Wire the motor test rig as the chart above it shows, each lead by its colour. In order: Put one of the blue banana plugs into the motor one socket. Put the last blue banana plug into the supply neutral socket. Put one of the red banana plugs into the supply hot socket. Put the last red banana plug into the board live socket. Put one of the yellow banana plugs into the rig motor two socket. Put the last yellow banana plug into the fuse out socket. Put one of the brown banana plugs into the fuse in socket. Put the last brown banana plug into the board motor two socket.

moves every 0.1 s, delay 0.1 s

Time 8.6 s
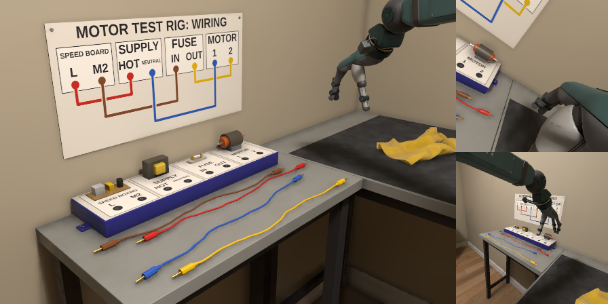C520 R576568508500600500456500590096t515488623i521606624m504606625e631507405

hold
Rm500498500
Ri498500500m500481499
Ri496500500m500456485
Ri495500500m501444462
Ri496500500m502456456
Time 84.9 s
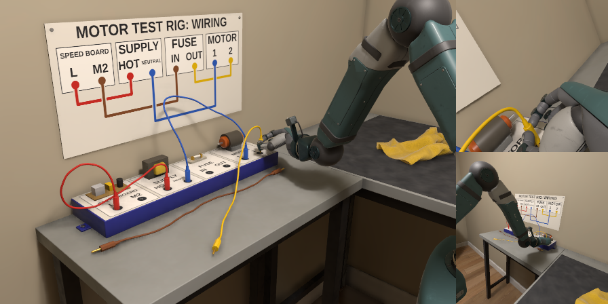C520 R522602526413533536537495593002t519534606i521555607m506546563e581516439

Rt499511494i500488493
Rt499513493i499487492
Rt500514492i501486491
hold
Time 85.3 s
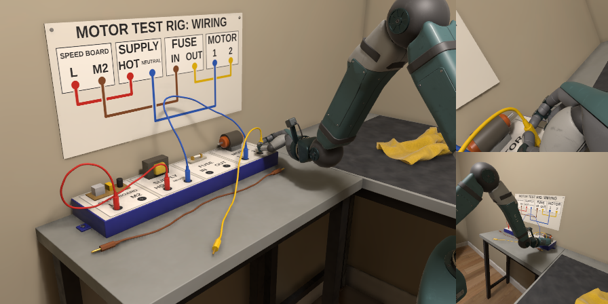C520 R522603526413533536537495593002t518534606i520556608m506546563e581516439

R500501500
Rt501516491i503484489
R500502500t501517490i503483488
R500503500t501517489
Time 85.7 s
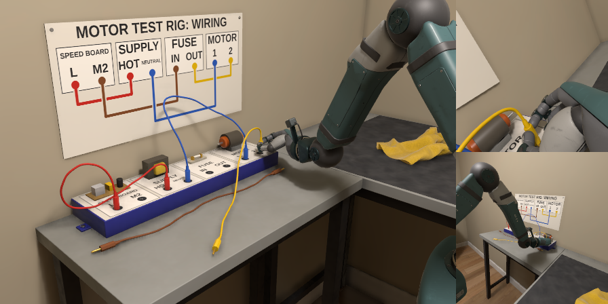C520 R522603527413533536537495593002t518534606i519556608m506546563e581516439

R500506499i504482487
R500509499
R501511498
R501513498
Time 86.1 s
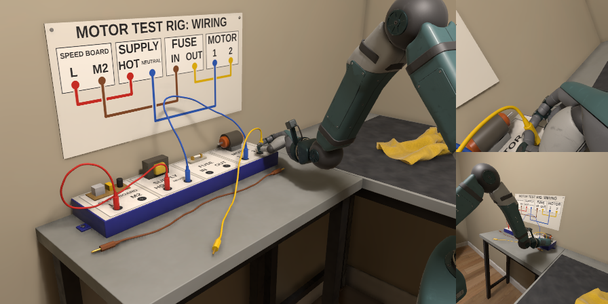C520 R522604526413533536537494593001t520535605i519556608m506546563e581517440

hold
R500511499t499517490i503483488
R500510500
hold
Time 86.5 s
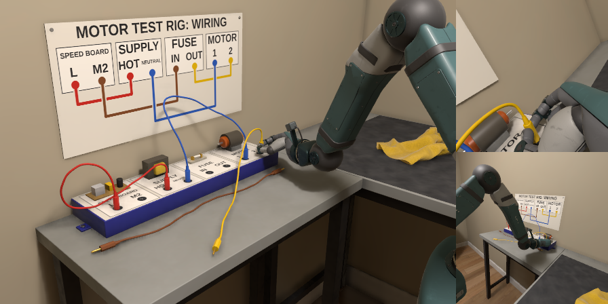C520 R522605526413533537537494593001t522535605i519556608m506546563e580518441

R500507500
R500504499
hold
hold
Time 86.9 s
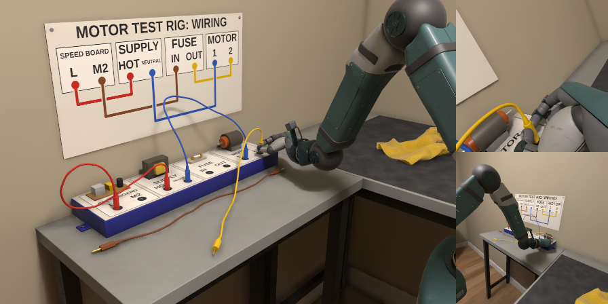C520 R522605526413533536537495593001t522535605i519556608m506546563e581517440

Rt499513494i502486491
Rt499504498i500495498
Rt500499500i500501500
Rt500497500i500503500
Rt500495500i500504500
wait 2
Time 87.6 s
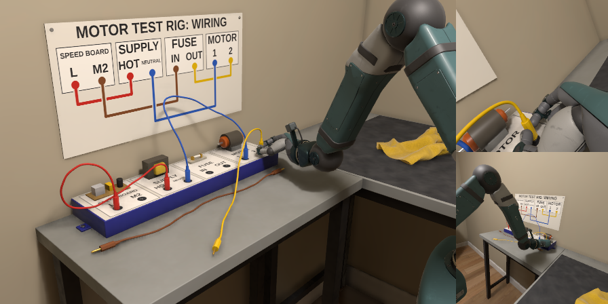C520 R522606526413533536537495593007t522530605i519560608m506546563e580518441

Rt498501501i499503500m500499505
R499498500500500499500t497501501m500498507
R498488500501499498500m500498507
R497479499503499497500t498501500m500499506
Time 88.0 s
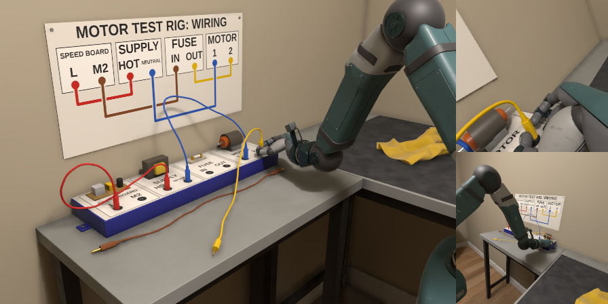C520 R522605526413534536536495593007t520531606i518562608m506544568e581516439

R498484499m500500505
Rt499500500
R499500500500500500500t499500500
Rt499505500i500495500
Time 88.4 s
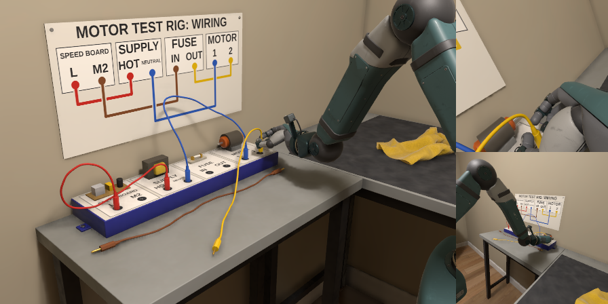C520 R521600526414535536535492593007t518531606i518563608m506543574e582514437

R500500500
hold
Rt500501500i500499499
Rt500501499i501496498m500500499
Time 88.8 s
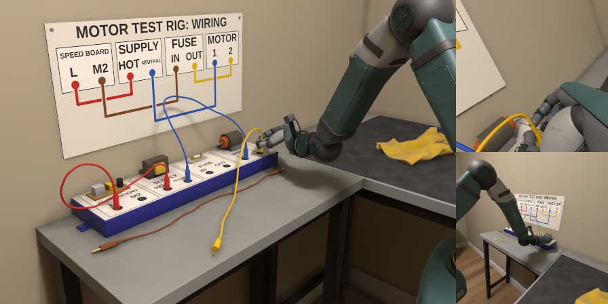C520 R521600526413535536535492593000t518536606i518558608m506544574e582514437

Rt500501500i500499500m500500501
Rt501502498i501495498m500500499
Rt501506496i501492496m500500497
Rt501506497
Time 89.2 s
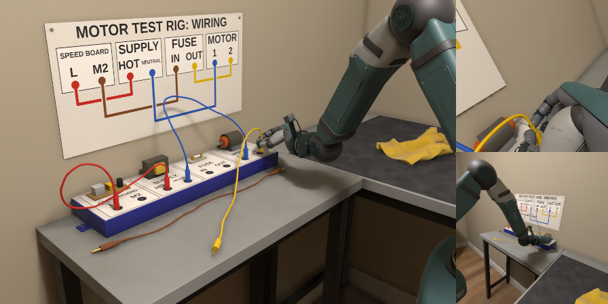C520 R521600526413535536535492593000t518537605i519555606m506543573e582515437

R500501500t500503499i501496499m500500497
Rt500502500m500500497
R500504500t500501500i500498500m500500497
R500506500m500500497
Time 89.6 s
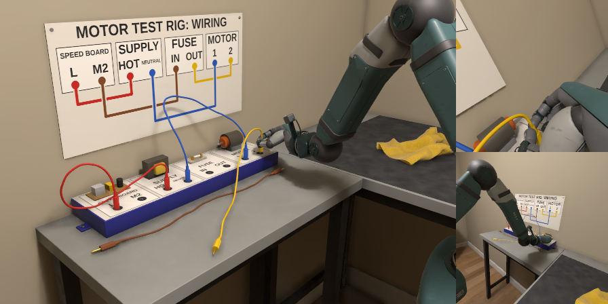C520 R521600526413535536535492593000t518538605i519554607m507544569e582515437

R500508500t499500500i500498500m500500497
R500509500i500499500m500500499
R500511500t498500501m500500501
R500512500t498500501m500500503
